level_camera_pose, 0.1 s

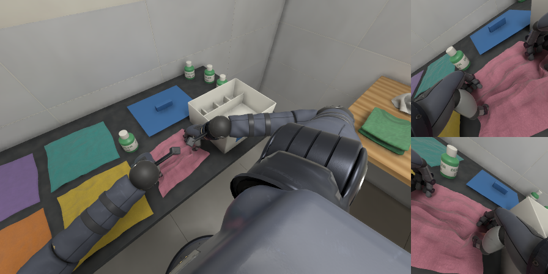R -57 586 409, -13 99 -7, -64 -3 77, 33, tips 17 32 121, 21 73 124, 4 87 125, -12 83 121, -27 85 109. L -190 586 300, 11 99 11, 63 2 -78, 46, tips 16 -20 124, 21 -77 125, 4 -84 125, -12 -81 121, -27 -82 110. Base. Head -48 52. Camera 601, 0 79 62, 100 0 0
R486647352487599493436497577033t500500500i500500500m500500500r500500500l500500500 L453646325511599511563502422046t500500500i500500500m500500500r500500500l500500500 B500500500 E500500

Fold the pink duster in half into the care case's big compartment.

R486647352487599492437498577027t499497501i500496500m500488500r500489500l500489500 L452648325511599510563501422036t499497499i500503499m500511500r500510500l499508499
